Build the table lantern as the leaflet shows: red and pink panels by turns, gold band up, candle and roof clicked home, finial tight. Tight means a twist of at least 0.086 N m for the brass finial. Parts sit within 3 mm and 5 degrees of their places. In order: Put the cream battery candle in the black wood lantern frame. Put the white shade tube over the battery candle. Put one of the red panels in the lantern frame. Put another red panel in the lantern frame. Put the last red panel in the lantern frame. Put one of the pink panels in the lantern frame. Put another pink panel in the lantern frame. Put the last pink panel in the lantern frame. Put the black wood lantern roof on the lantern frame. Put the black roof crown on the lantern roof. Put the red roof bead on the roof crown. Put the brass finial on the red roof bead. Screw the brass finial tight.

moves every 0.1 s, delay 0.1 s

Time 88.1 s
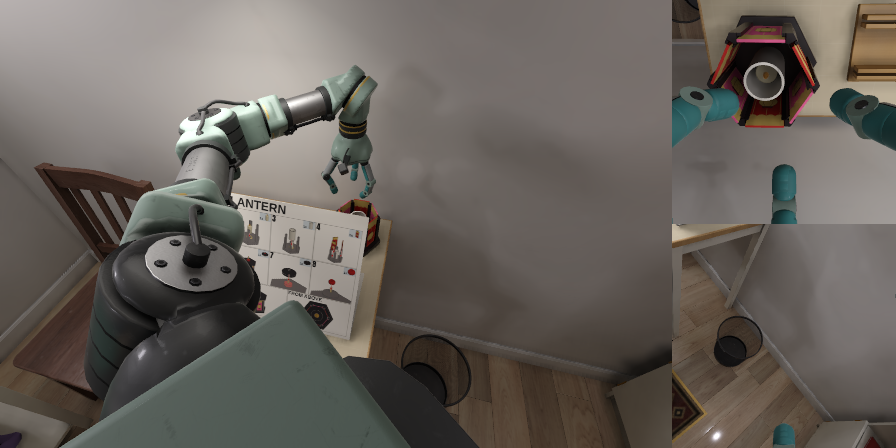C547 R611572232479553582596498526142t500418647i571541647m429541647e602588136 L507621398500600499404500472065t500541646i535479646m465480647e448567361 E552547

L445448487
L444448487
L444449487
L443450487
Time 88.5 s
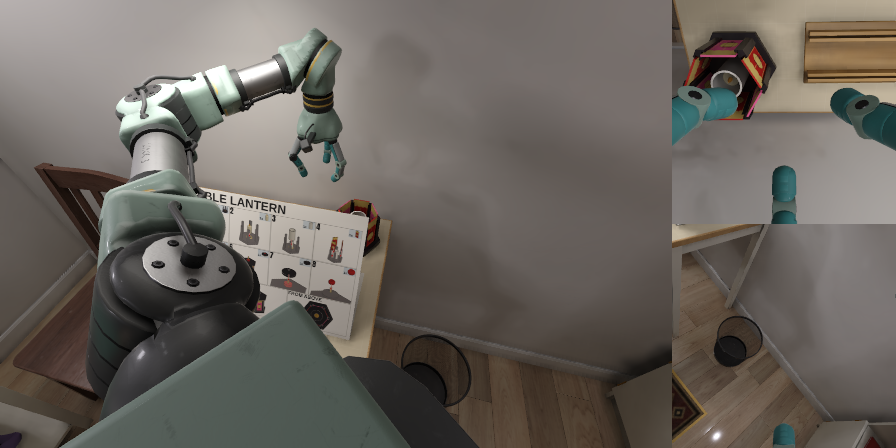C547 R611572232479553582596498526142t500418647i571541647m429541647e602588136 L490605395500600500404500473067t500541646i536479646m464480647e431556357 E552547

L442451486
L441453486500500501500
L439458485
L439466485e463477467
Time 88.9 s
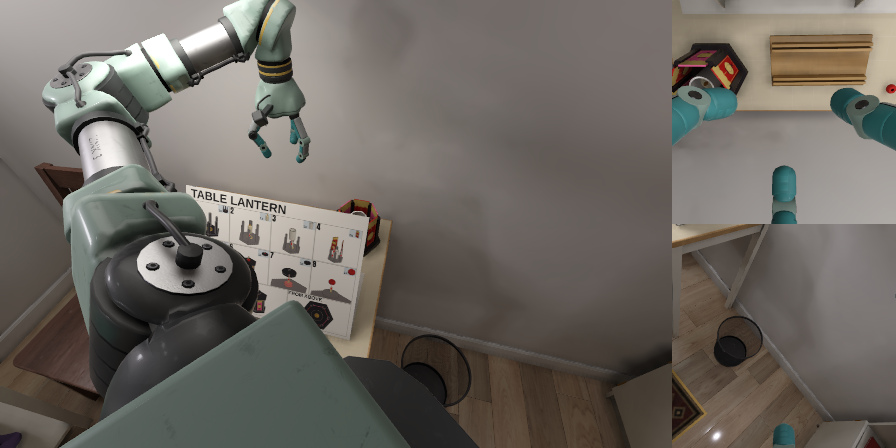C547 R611572232479553582596498526142t500418647i571541647m429541647e602588137 L472589391500600499404500473067t500541646i536479646m464480647e417546349 E552547

L447483487e468483469
L460499490e476492476
L477507494500501500500
L489506497
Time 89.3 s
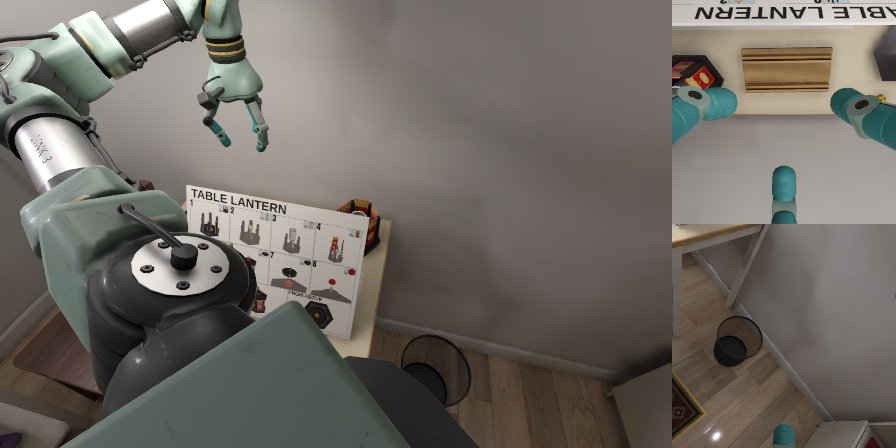C547 R612572232479553582596498526142t500418647i571541647m429541647e603588137 L454582387500600500404500473067t500541646i536479646m464480647e407540339 E552547

hold
hold
hold
hold
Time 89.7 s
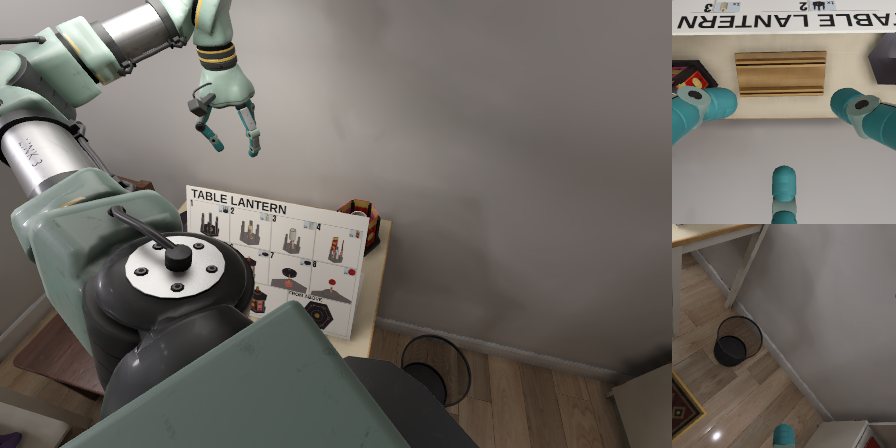C547 R612572232479553582596498526142t500418647i571541647m429541647e603588137 L452584386500600500404500474067t500541646i536479646m464480647e405540336 E552547

B498502500
B494509499
L499499499 B488520498
B481532498
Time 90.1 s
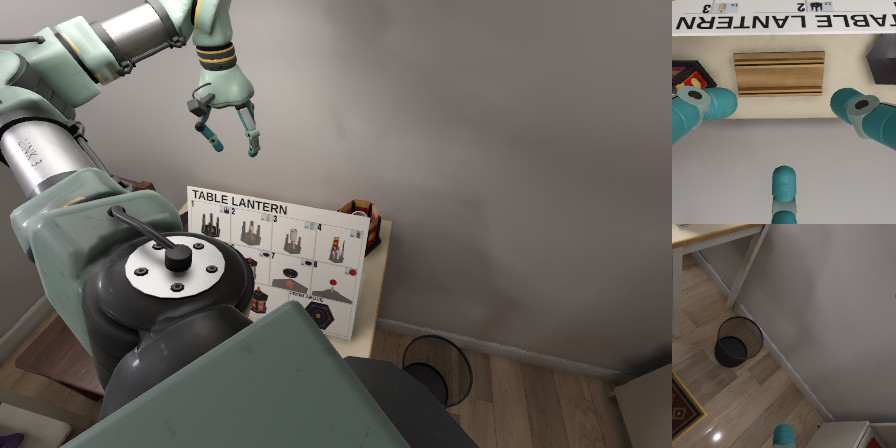C547 R611573233479552582596498526142t500418647i571541647m429541647e602589137 L451583386499600500404499474067t500541646i536479646m464480647e403540337 E552547

B474542498
B469549497
B466555496
B464559496
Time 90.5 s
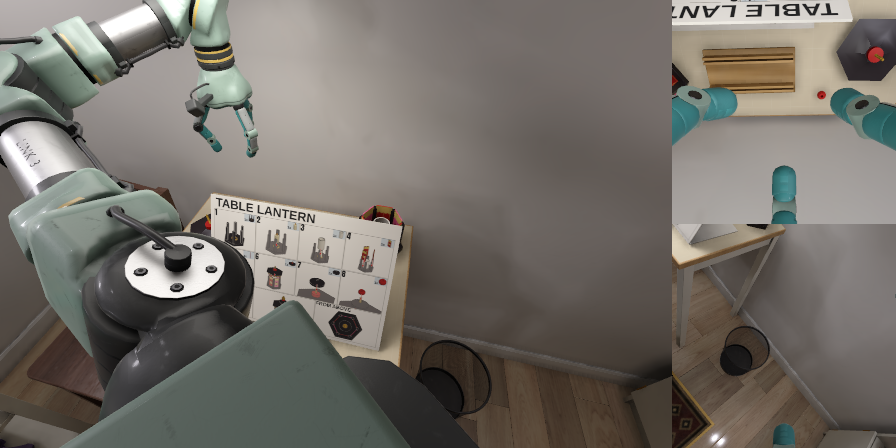C547 R610572233479553582596497526142t500418647i571541647m429541647e605588136 L451584386500600500404500473067t500541646i536479646m464480647e406540335 E552547

B462561496
B463559496
B465556496
B469551497
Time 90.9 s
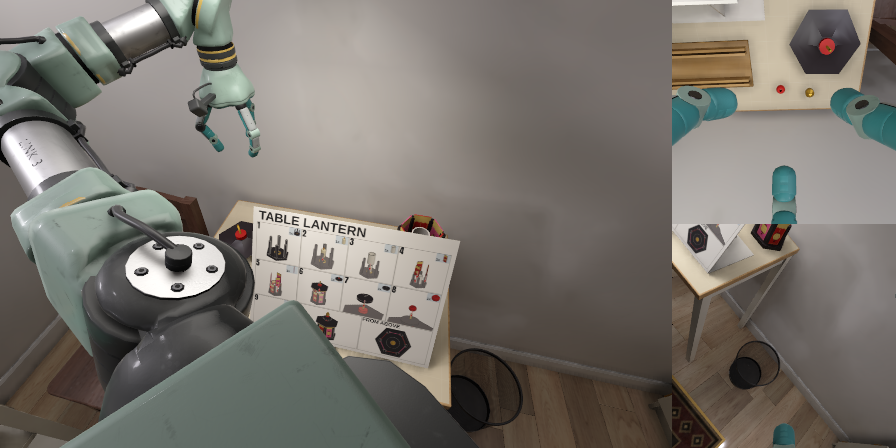C547 R612572232479553582596498526142t500418647i571541647m429541647e606589136 L452584386500600500404500474067t500541646i536479646m464480647e408540335 E552547

B472544498
B478535498
B485525498
B492514499
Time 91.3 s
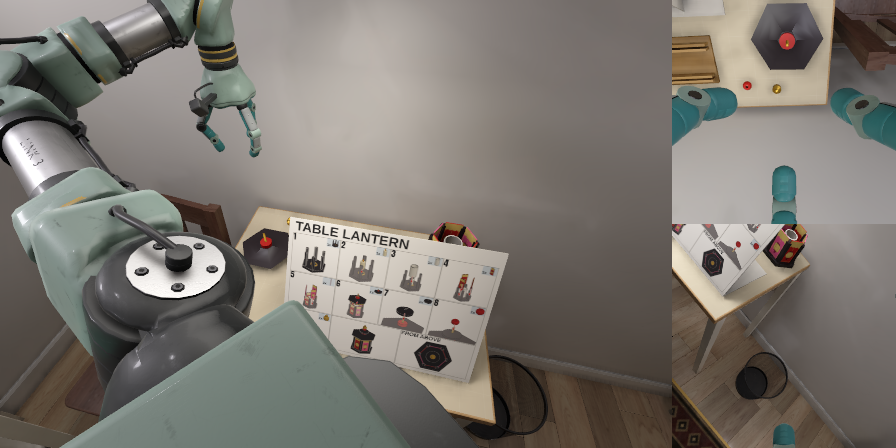C547 R613572232479553582596497526142t500418647i571541647m429541647e606589135 L453584386500600499404500474067t500541646i536479646m464480647e408540335 E552547

hold
hold
hold
hold
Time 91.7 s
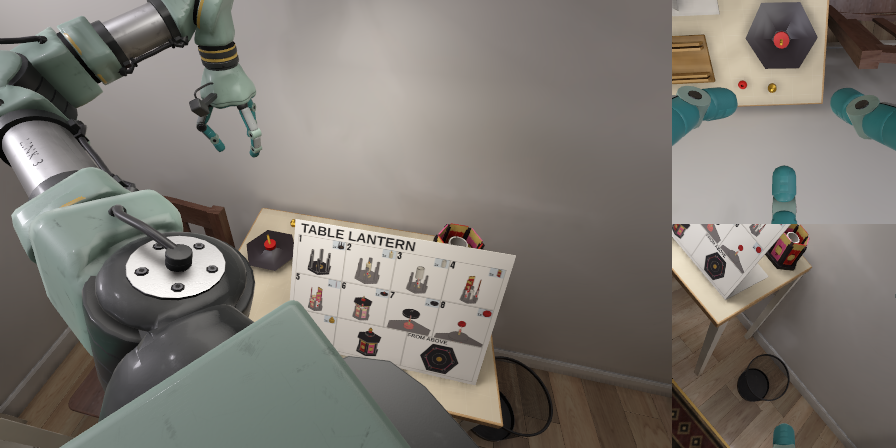C547 R612572232479553582597498526142t500418647i571541647m429541647e602589136 L452584386500600500404500474067t500541646i536479646m464480647e405540337 E552547

hold
hold
hold
hold
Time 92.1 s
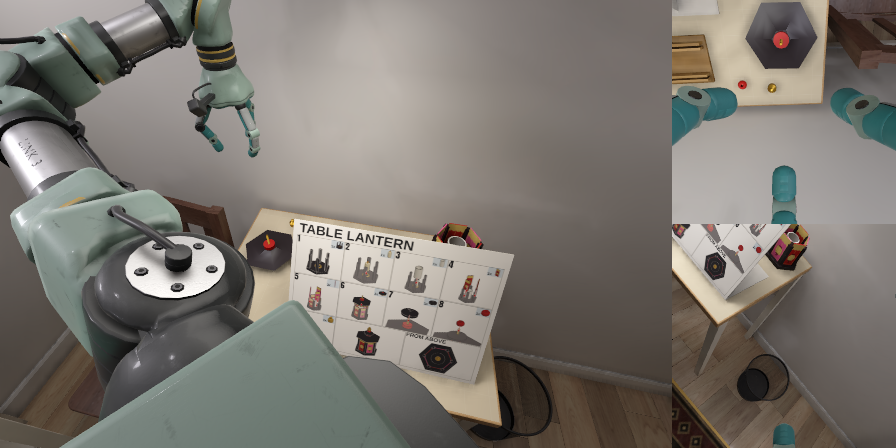C547 R611572232479553582596497526142t500418647i571541647m429541647e603588137 L452584386500600500404500474067t500541646i536479646m464480647e405540336 E552547

hold
hold
hold
hold
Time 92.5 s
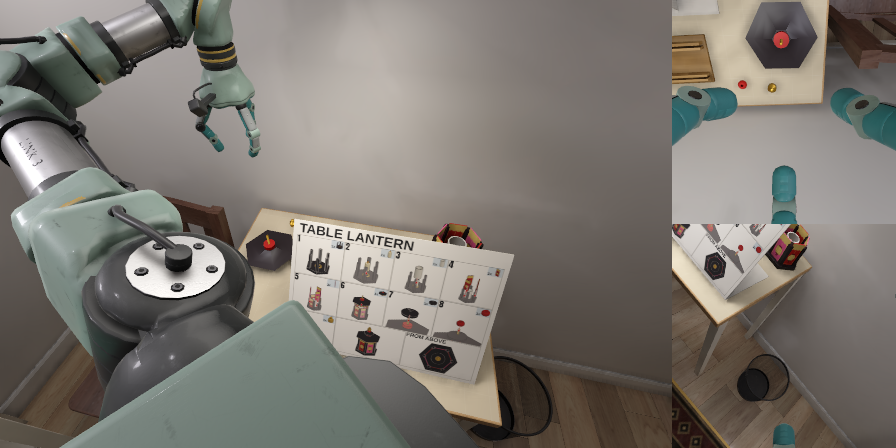C547 R612572232479553582596498526142t500418647i571541647m429541647e602588137 L452584386500600500404500474067t500541646i536479646m464480647e404540337 E552547

L499501499
L499510499
L500522499
L502538499
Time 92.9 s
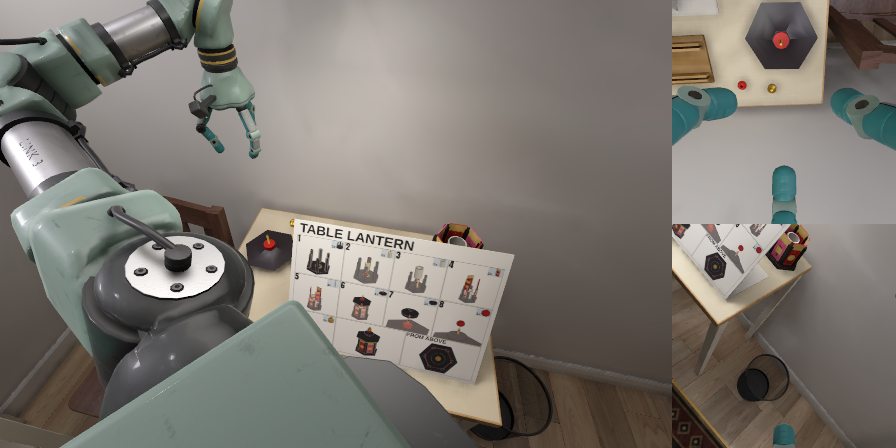C547 R612572232479553582596498526142t500418647i571541647m429541647e603589137 L452586386500600500404500474067t500541646i536479646m464480647e405540336 E552547

L503552499
L502561499
L501566499
L500567499
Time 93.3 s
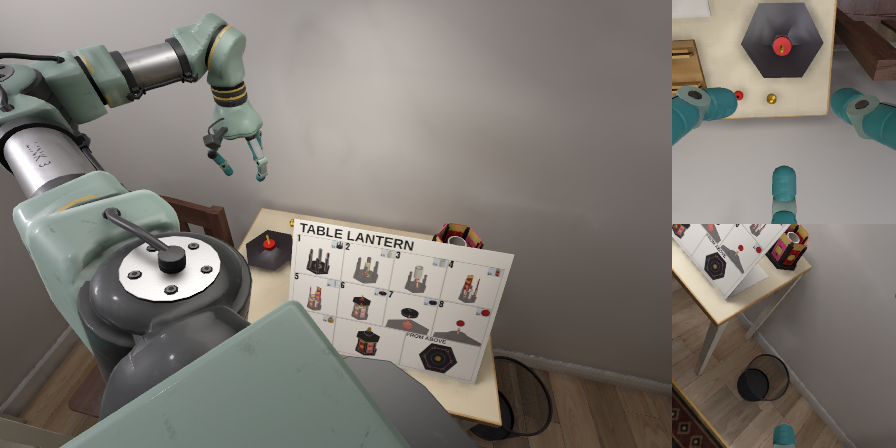C547 R612572232479553582596498526142t500418647i571541647m429541647e602588137 L453602387500600499404499474067t500541646i536479646m464480647e404543336 E552547

L501567499
L501567498e508513510
L500567498e509514511
L499567499
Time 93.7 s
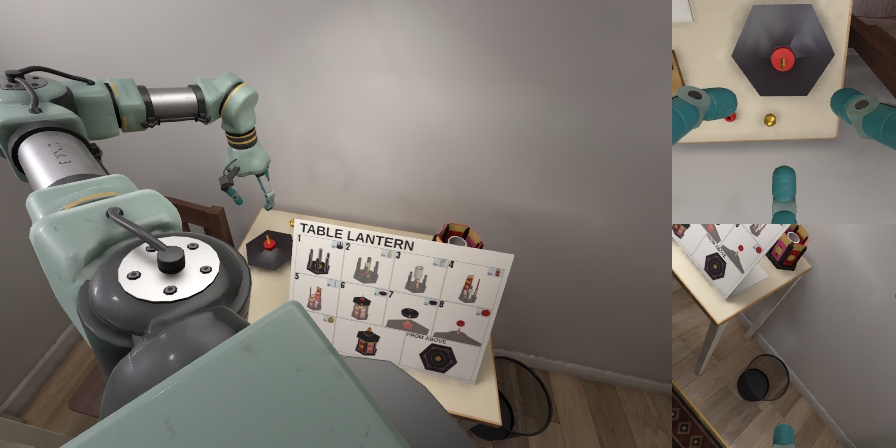C547 R612572232479553582596498526142t500418647i571541647m429541647e603588137 L453624387500600499404499474067t500541646i536479646m464480647e405546338 E552547

L500565499
L499559499
L499550498
L499532498
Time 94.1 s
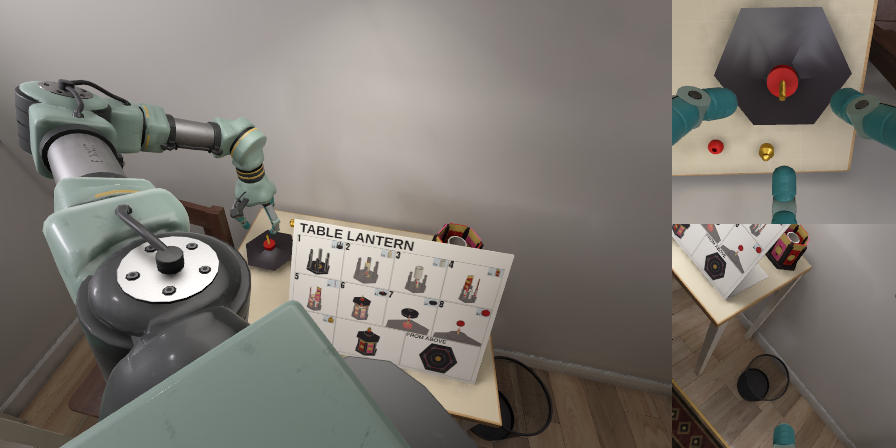C547 R612572232479553582596498526142t500418647i571541647m429541647e602588137 L453646387500600499404500474067t500541646i536479646m464480647e410550343 E552547

hold
hold
L500499499
hold
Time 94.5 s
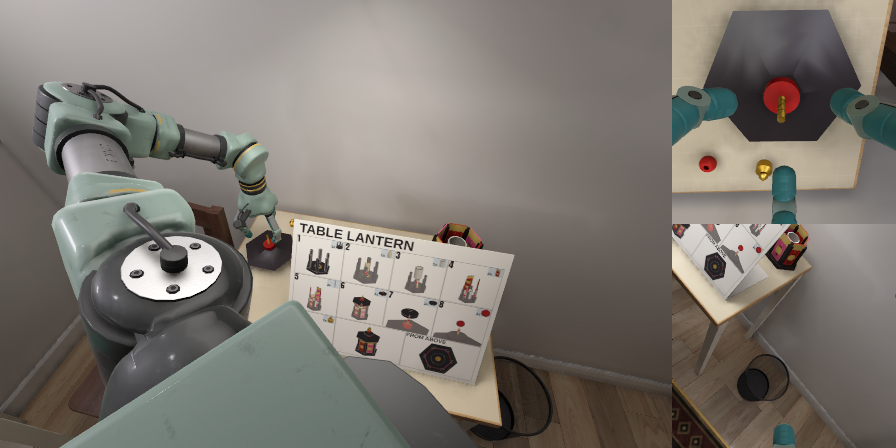C547 R611572232479553582596498526142t500418647i571541647m429541647e602589137 L453652386500600499404500474067t500541646i536479646m464480647e413552345 E552547

hold
hold
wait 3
L500504499t500495500i496502500m504502500
L501509500
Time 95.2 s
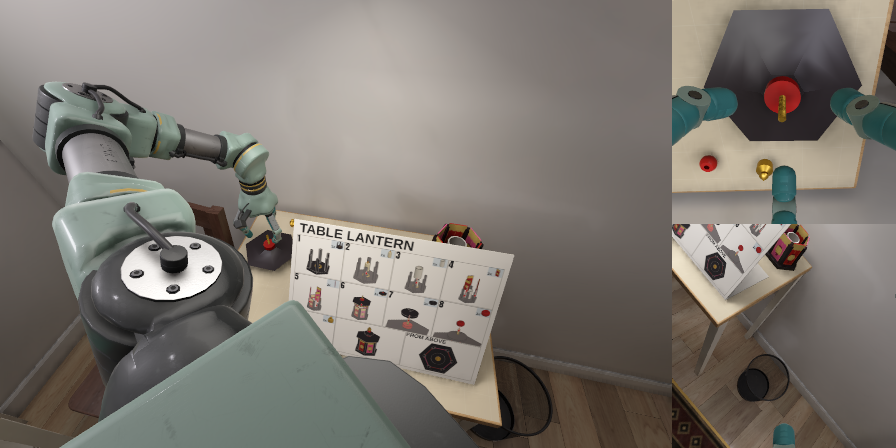C547 R611572232479553582596498526142t500418647i571541647m429541647e602589137 L453652386500600500404500474066t500541646i536479646m464480647e413552345 E552547

L501517500501499500500t500495500i496502500m504502500
L501522499t500495500i496502500m504502500
L500524499t500495500i496503500m504502500
L500524499t500495500i496503500m504502500
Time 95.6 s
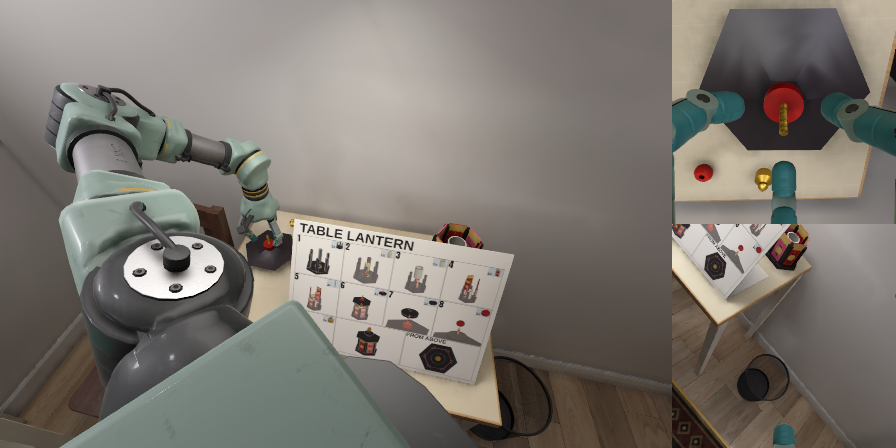C547 R612572232479553582596498526142t500418647i571541647m429541647e602589137 L453657387500600500404500473054t500534646i531482646m469482647e415553347 E552547

L500520499t500495500i496502500m504503500
L500516499t500495500i496502500m504503500
L500510499t500495500i496502500m504502500
Lt500496500i496502500m504502500
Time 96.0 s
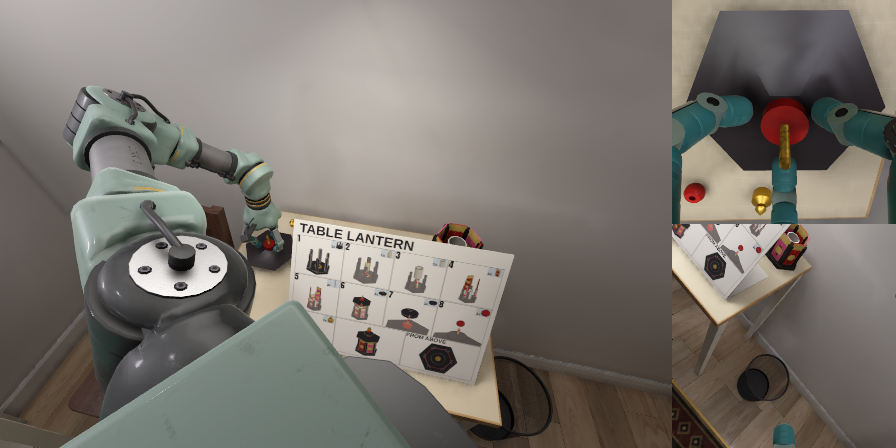C547 R611572232479553582596498526142t500418647i571541647m429541647e602588137 L453664387500600500404500473042t500528646i526485646m474485647e419555350 E552547

Lt500496500i496502500m504502500
Lt500496500i496502500m504502500
Lt500495500i496502500m504502500
Lt500501500i496502500m504502500
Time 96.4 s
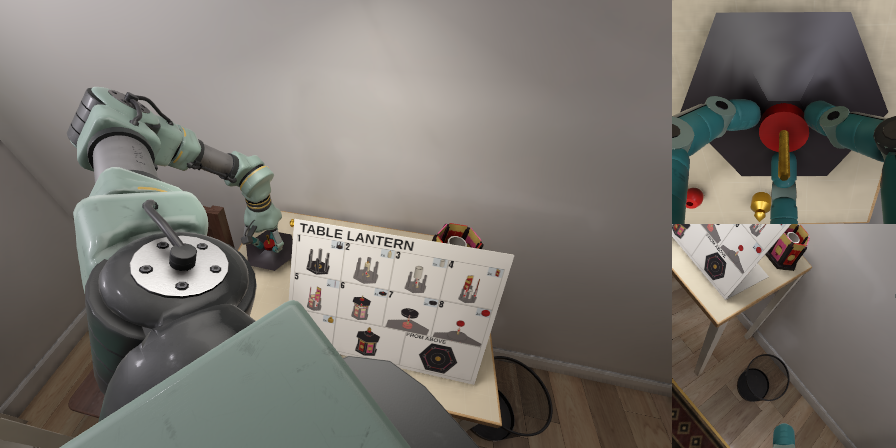C547 R611572232479553582596498526142t500418647i571541647m429541647e602589137 L453665387500600500404500473032t500523647i522487646m479488647e420556350 E552547

Li496503500m504503500
Li501500500m504503500
L499499499500499500500t500487495i486508493m514508493
Lt500475488i472516482m528515481
Lt500472485i467519476m532518475
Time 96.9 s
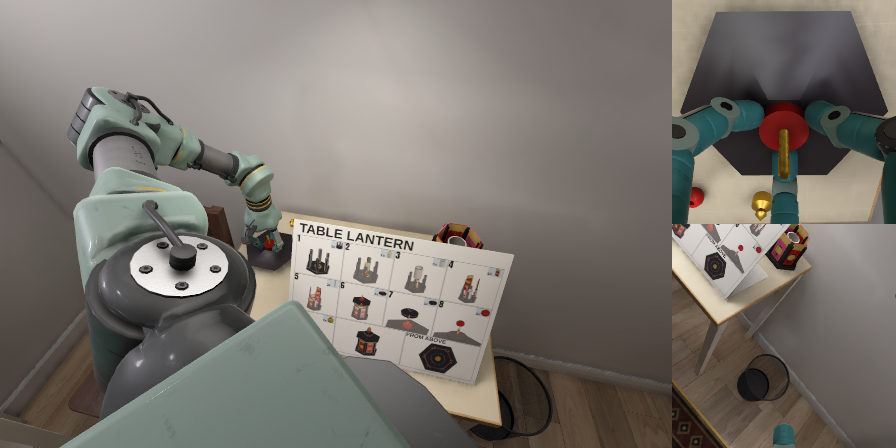C547 R611572232479553582596498526142t500418647i571541647m429541647e602589137 L454665387500600500404500473028t500523646i520489646m482490647e420556350 E552547

Lm531517476
Li467519476
L500498499t500473485m531518476
L500494499i466520474m532518475
L501487499500501500500t500472484m532518474
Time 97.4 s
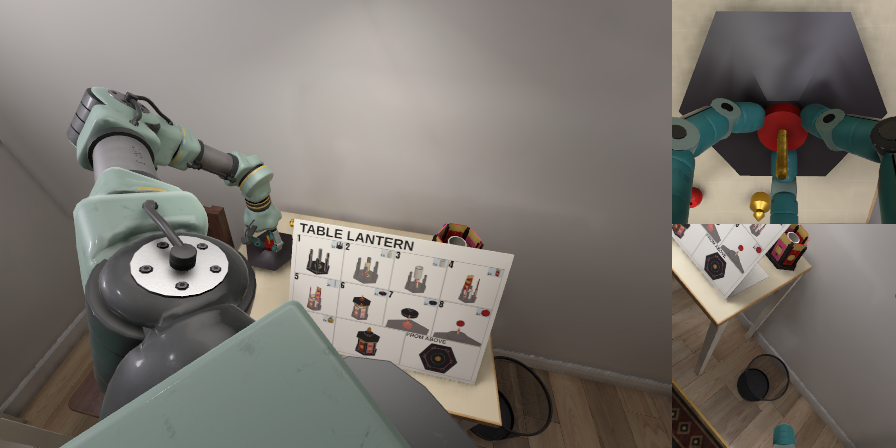C547 R611572232479553582596498526142t500418647i571541647m429541647e602589137 L453665387500600500404500472025t500520646i519489646m483491646e420556350 E552547

L508475502500504500500
L518465505500507500500
L534460508500511500500
L548461510500513500500t500471482i463521470m535520471
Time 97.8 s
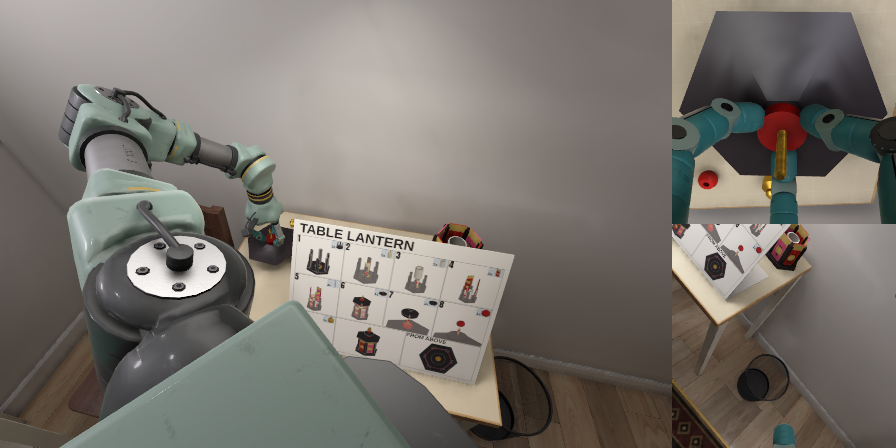C547 R611572232479553582596498526142t500418647i571541647m429541647e603589137 L457658388500600500403500476025t500520646i519489646m484490646e418554349 E552547

L559466511500515500500
L565470510501515500500
L567473508501515500500
L568474506501515500500e543502523
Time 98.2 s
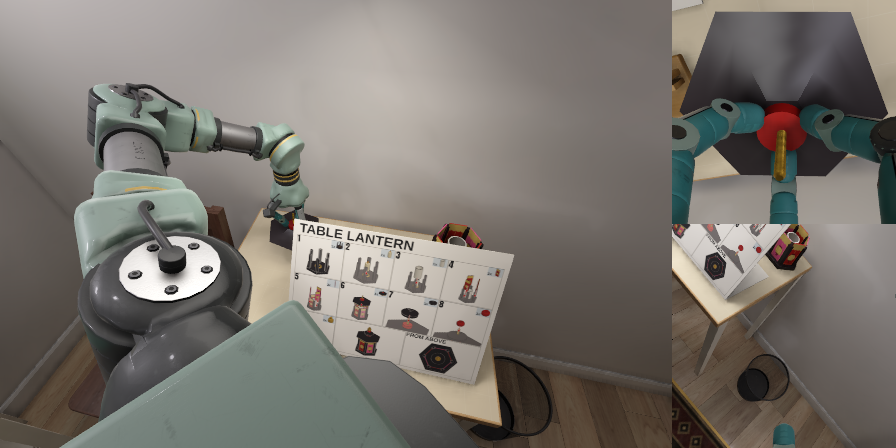C547 R612572232479553582596498526142t500418647i571541647m429541647e602588137 L475648391500600500400500492025t500520645i519488646m483490646e424555353 E552547

L568475503500515500500e547501522
L568476501500515500500
L569477499500515500500
L569478497500515500500
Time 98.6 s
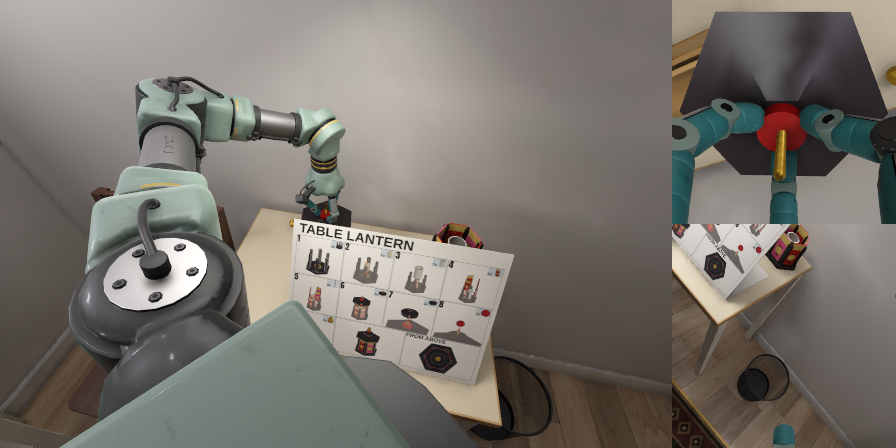C547 R611572232479553582596498526142t500418647i571541647m429541647e602588136 L497640393500600500400500509025t500520645i519488646m483490646e437556359 E552547

L569478496500515500500
L569478494500515500500
L569479492501515500500
L569480490501515500500
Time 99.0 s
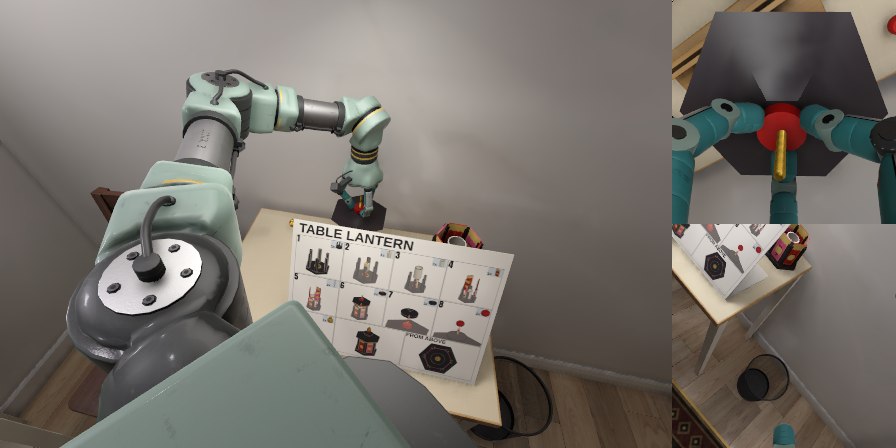C547 R611572232479553582596498526142t500418647i571541647m429541647e602588136 L519634392500600500403500525025t500520645i519488646m483490646e454555364 E552547

L569481488501515500500
L569482486500515500500
L569485484500515499500m535519471
L569487482500515499500
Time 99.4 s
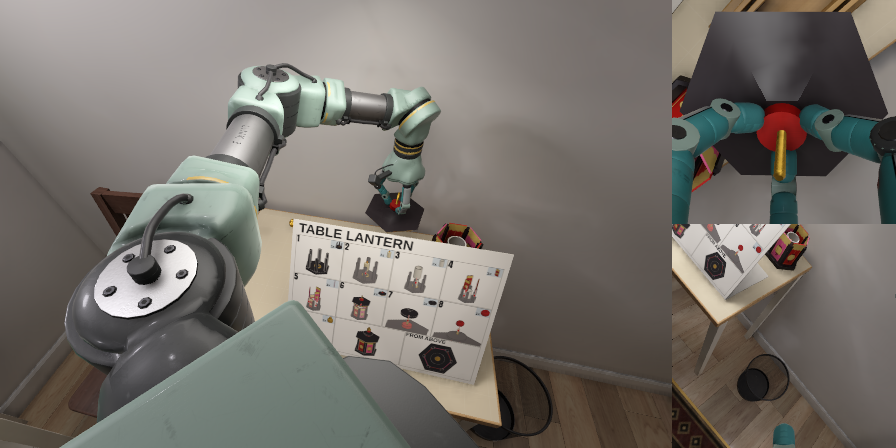C547 R611572232479553582596498526142t500418647i571541647m429541647e602588136 L541628389500600500409499541025t500520645i519488646m483490646e473554366 E552547

L568490480500515499500
L567494478500515500500
L565502476500515500500
L560510475501514500500
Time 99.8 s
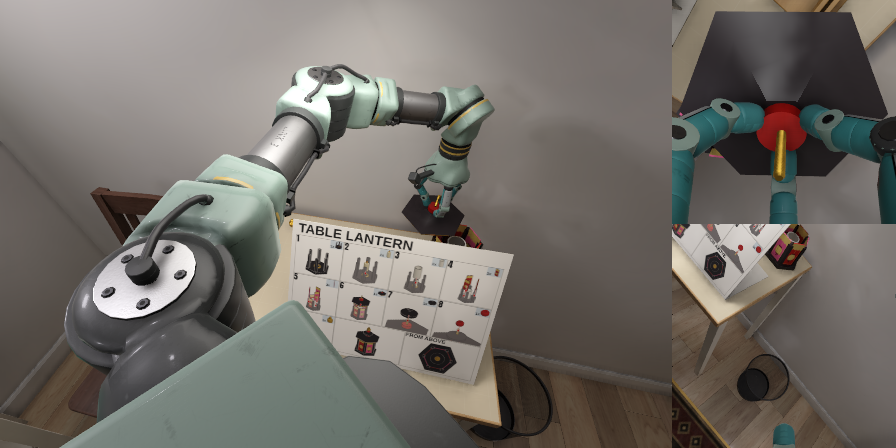C547 R611572232479553582596498526142t500418647i571541647m429541647e602588136 L563626383500600500417500556025t500520645i519488646m484490646e494553363 E552547

L546520479501513500500
L529524484501510499500
L513519492
L504510496500503499500
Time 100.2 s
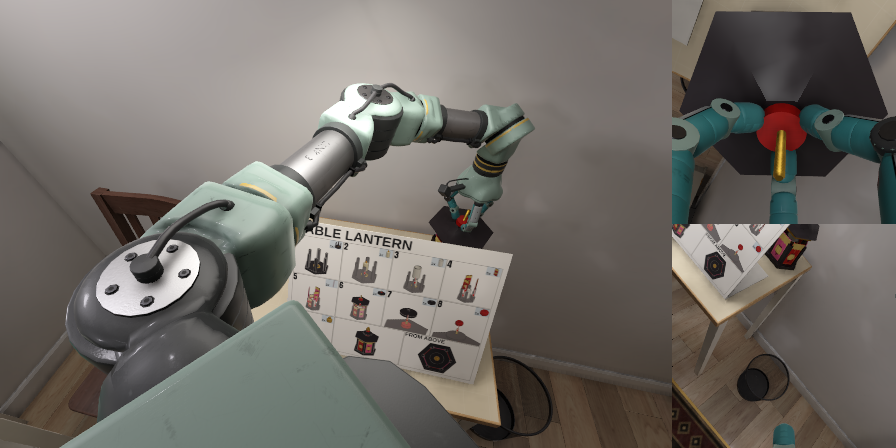C547 R611572232479553582597498526142t500418647i571541647m429541647e601588137 L578632376500600501426499567025t500520645i519488646m484490646e510557357 E552547

hold
hold
hold
Li462521470m535518472
hold
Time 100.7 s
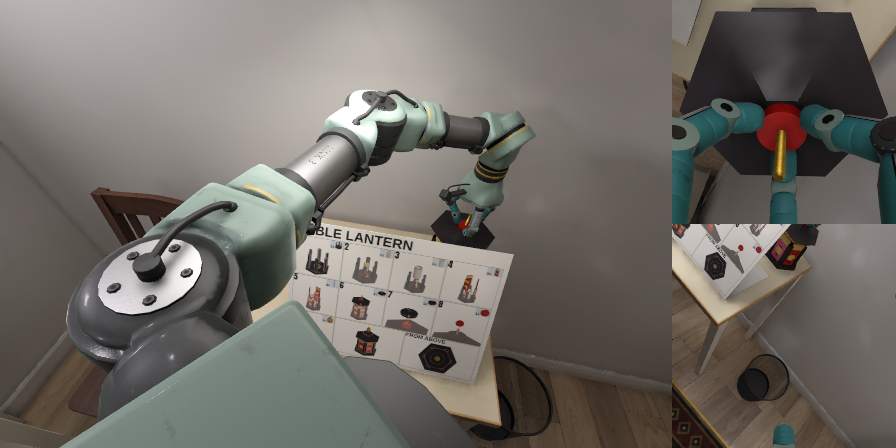C547 R611572232479553582596498526142t500418647i571541647m429541647e601588136 L579634376500600500427500568025t500520645i519488646m484490646e512559355 E552547

L498499500
L497499500
L496499500
hold
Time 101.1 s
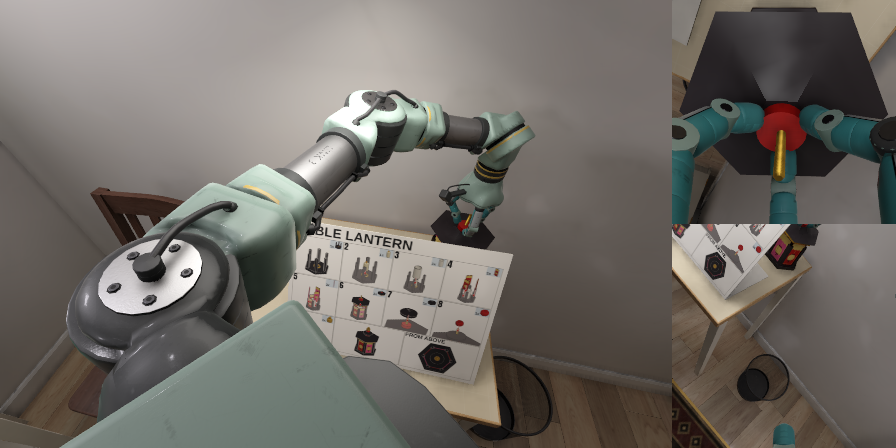C547 R611572232479553582596498526142t500418647i571541647m429541647e601588136 L579634376500600501427500568025t500519645i519488646m484490646e512559356 E552547

hold
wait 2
L499502500498500499500
L499506501497499498500
L499509501
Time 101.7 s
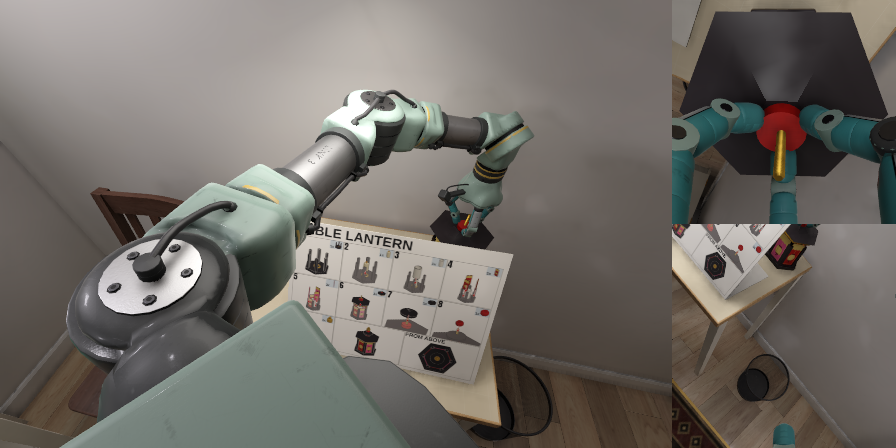C547 R611572232479553582596498526142t500418647i571541647m429541647e601588136 L578634376500600500427500568025t500519645i519488646m484490646e512559356 E552547

L498510501
L498509500
L498510499
L499509499
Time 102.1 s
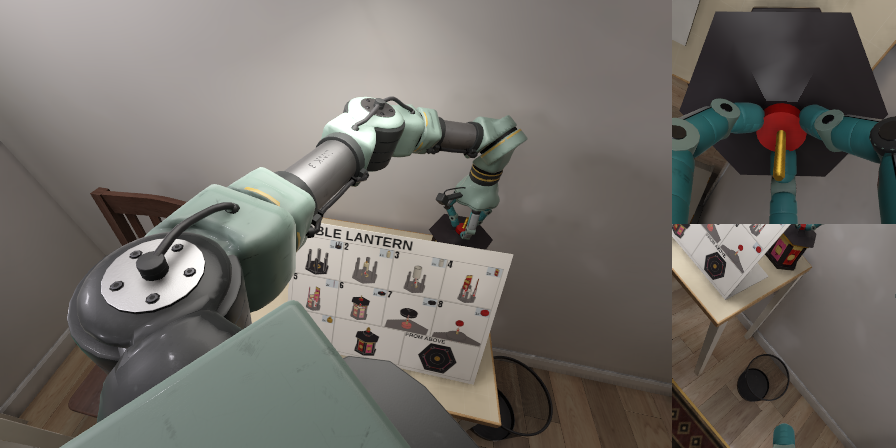C547 R611572232479553582596498526142t500418647i571541647m429541647e601588136 L579638376502600498426503567025t500519645i519488646m484490646e512562355 E552547

L498509499i462520471m535517473
L498510499
hold
L498506499
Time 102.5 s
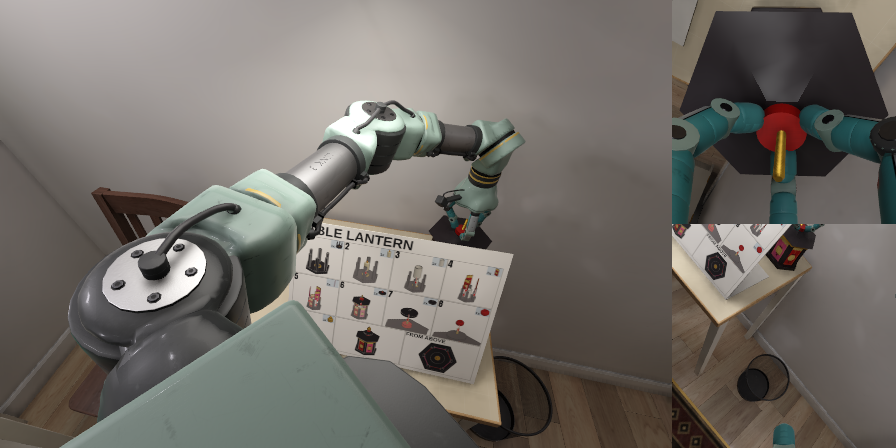C547 R611572232479553582596498526142t500418647i571541647m429541647e602589137 L579639377503600498426503567025t500519645i519488646m483490646e513563356 E552547

L498502499t500471482i464522471m534520471
L498498499
L498495499
hold
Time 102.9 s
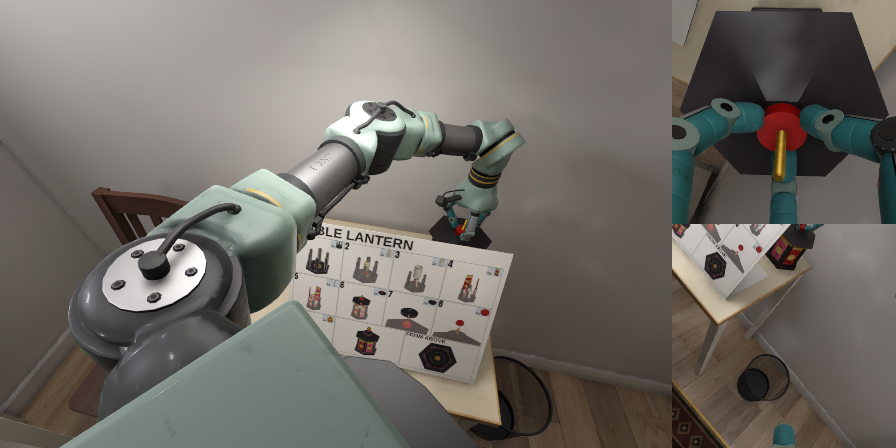C547 R611572232479553582596498526142t500418647i571541647m429541647e602588137 L579639377502600498426503567024t500520645i519488646m484490645e513562355 E552547

hold
hold
L498497499t500484493i479512489m519511489
L499498499t500501500i499500500m501500500
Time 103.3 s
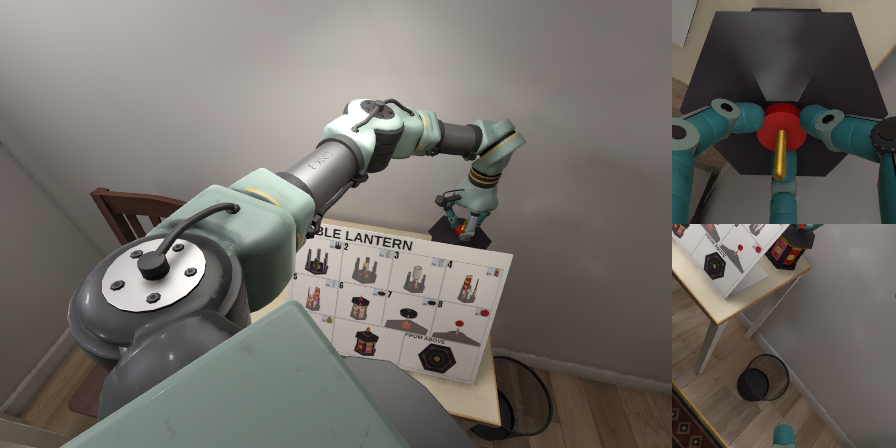C547 R611572232479553582596498526142t500418647i571541647m429541647e601588136 L578639376502600498426503567024t500520645i519488646m484490646e512562355 E552547

Lt500502500i501500500m499500500
L499497499t500502500i502499500m498499500
L498487500t500503499i502499499m498499499
L498474500t500508500i506496500m492495500
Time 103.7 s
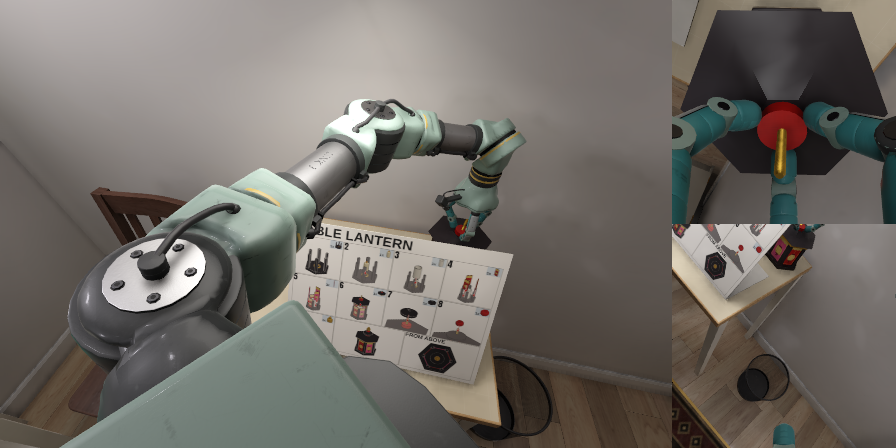C547 R611572232479553582596498526142t500418647i571541647m429541647e601589136 L579638376502600498426503567031t500523646i522487647m481489646e512562355 E552547

L496457501t500517500i514492500m484491500
L490447503t500523501i520489500m479488500
L475447509500501500500t500518501m483490500
L457453514499502500500
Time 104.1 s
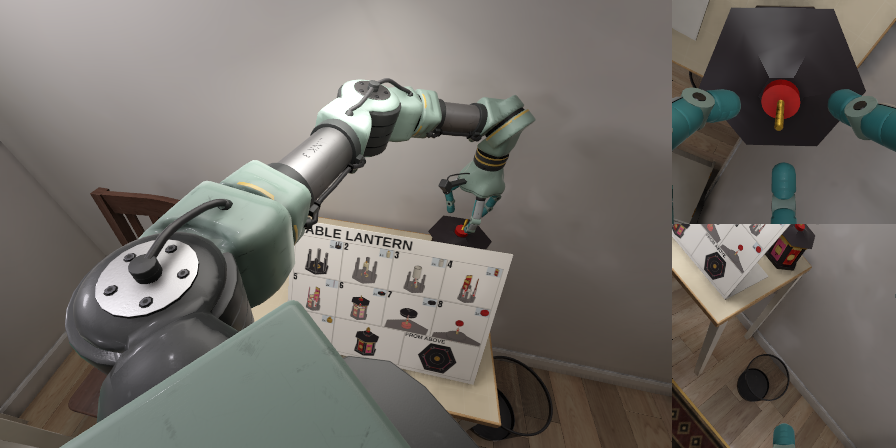C547 R611572232479553582596498526142t500418647i571541647m429541647e601588136 L578626377502600498426503567069t500544646i537478647m464479646e510556357 E552547

L441463518499503500500i504498500e446473519
L432471517
L428476514500502501500t500501500
L427480510500502501500
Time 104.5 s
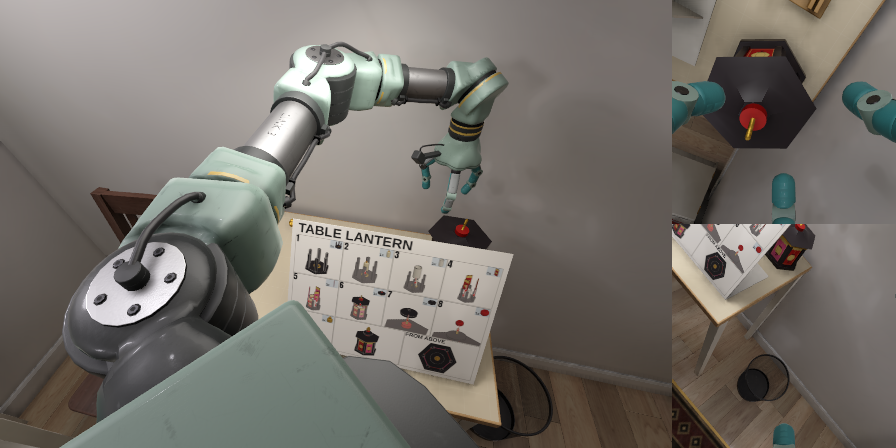C547 R611572232479553582596498526142t500418647i571541647m429541647e601588136 L560614382502600498428503569083t500549647i543475646m457475646e494546363 E552547

L427481506500503501500
L426483503
L425483499500503501500
L425484496
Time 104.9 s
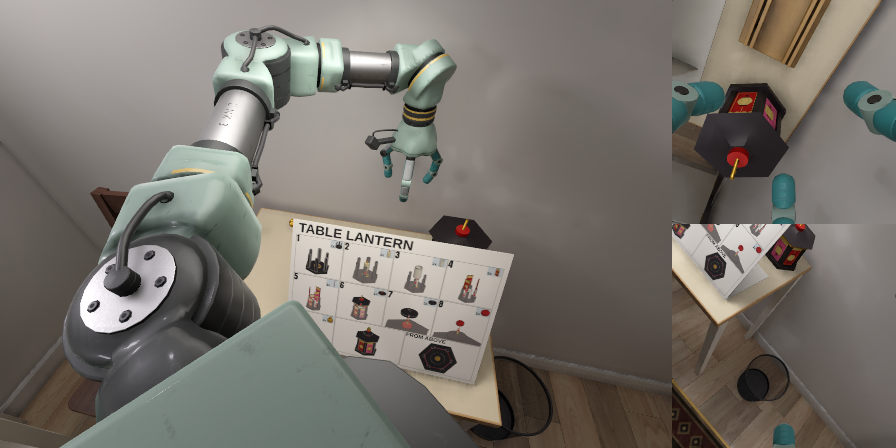C547 R611572232479553582596498526142t500418647i571541647m429541647e602588136 L537608384502600498430502571083t500550647i543475646m457475646e471542366 E552547

L425486493500502501500
L426487490500502500500
L426488487500502500500
L427489484500503500500
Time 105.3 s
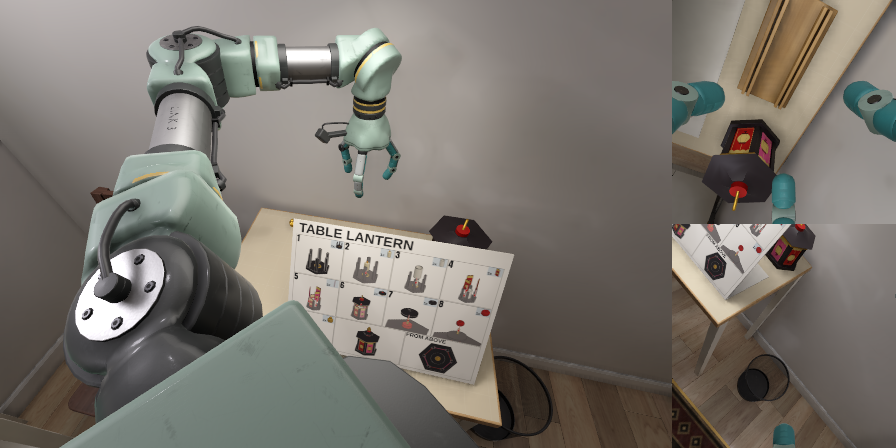C547 R611572232479553582596498526142t500418647i571541647m429541647e602588136 L513604382502600499431502573083t500550647i543475646m457475646e448542363 E552547

L427491480
L428494477500503501500
L429496474
L430499471500502501500
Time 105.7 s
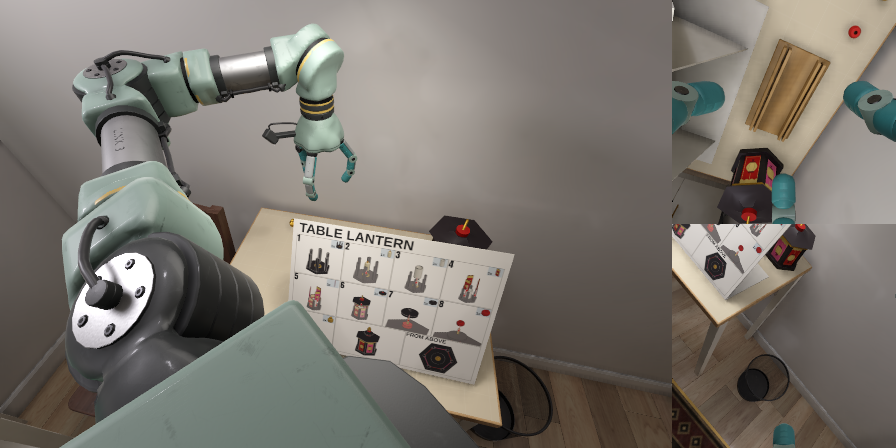C547 R611572232479553582596498526142t500418647i571541647m429541647e602588137 L490601377502600499434502575083t500550647i543475646m457475646e426547354 E552547

L432503468500502501500
L434507466500502501500e450529452
L436512463500503501500e451527446
L439518461e455526442
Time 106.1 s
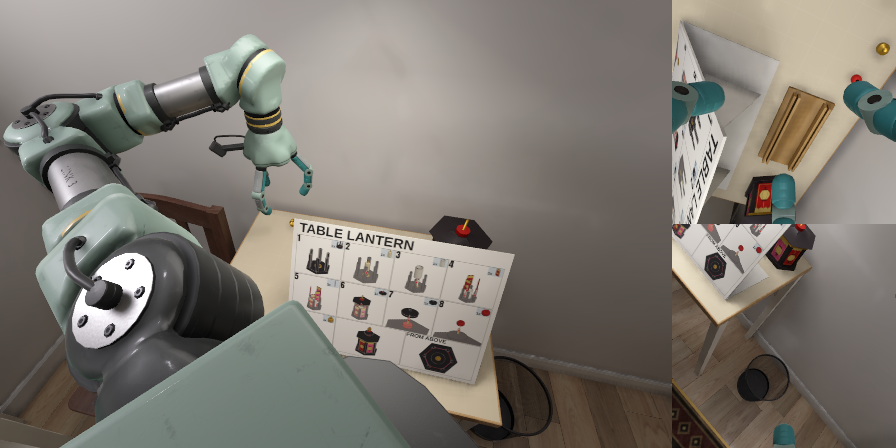C547 R611572232479553582596498526142t500418647i571541647m429541647e603588137 L469603367501600499435501576083t500550647i543475646m457475646e407556340 E552547

L442525460500503501500e457522437
L446533460e463522435
L453541461500502501500
L459548462500502501500
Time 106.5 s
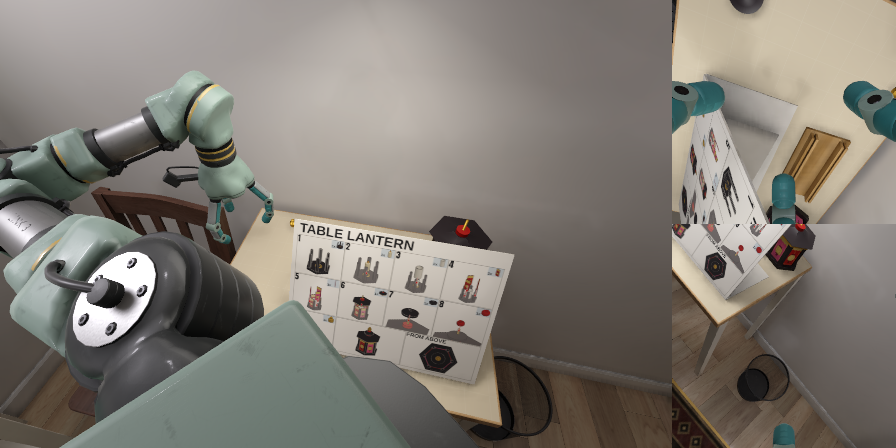C547 R612572232479553582596498526142t500418647i571541647m429541647e603589137 L450611355501600499438501578083t500550647i543475646m457475646e393565320 E552547

L466555466500503500500
L472561470e486514450
L479566475500503500500e490505464
L484569479e494498479
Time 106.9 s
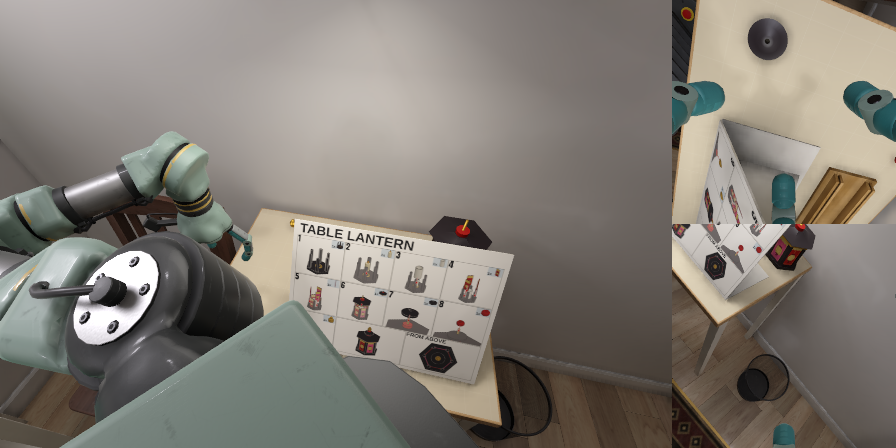C547 R612572233479553582596498526142t500418647i571541647m429541647e603589137 L440630344501600499440501580083t500550647i543475646m457475646e386571301 E552547

L488570484501502501500e498495495
L491571488501502500500e501498505
L494566492501502500500e504508509
L496557495
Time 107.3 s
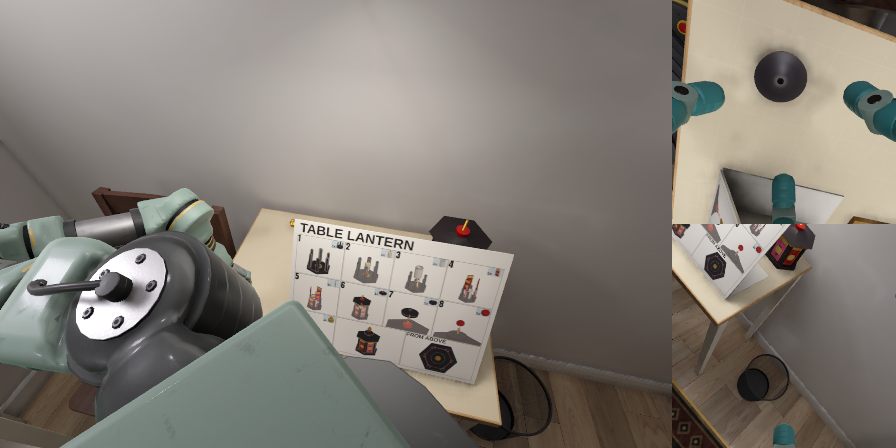C547 R612572233479553582596498526142t500418647i571541647m429541647e603588137 L436653339500600500442500581083t500550647i543475646m457475646e385570297 E552547

L498538497
L499520498500501500500
hold
hold
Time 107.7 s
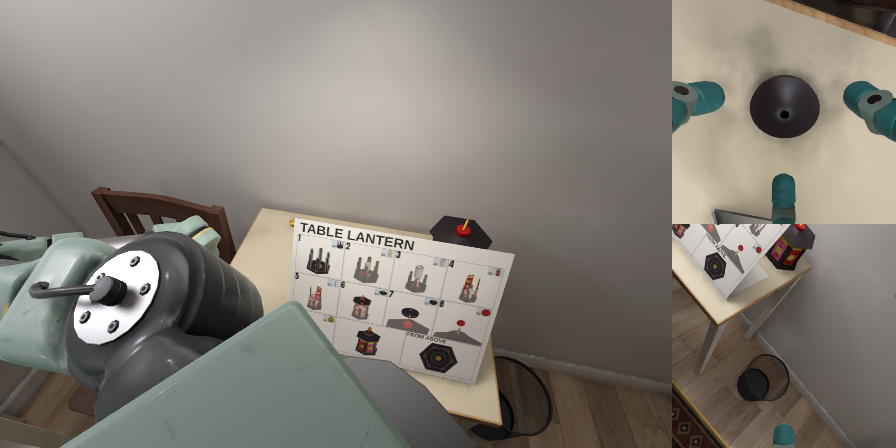C547 R612572233479553582596498526142t500418647i571541647m429541647e603588137 L435665338500600500443500582083t500550647i543475646m457475646e387575299 E552547

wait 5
L500499500
hold
hold
L500504500t500495500i496503500m504503500
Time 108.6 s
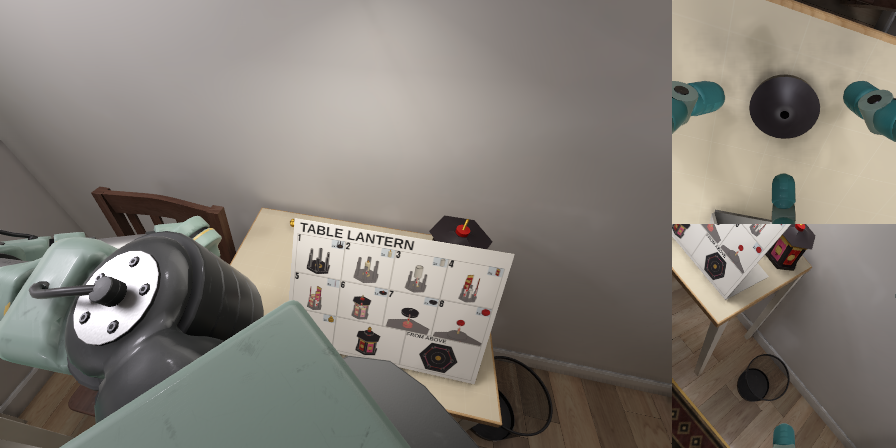C547 R612572233479553582596498526142t500418647i571541647m429541647e603588137 L436665339500600500443500582083t500550647i543475646m457475646e387575299 E552547

L501509500
L501514500501500499500t500495500i496502500m504503500e505517495
L500516500t500495500i496502500m504502500e507533480
L499516500t500495500i496502500m504502500e509541472
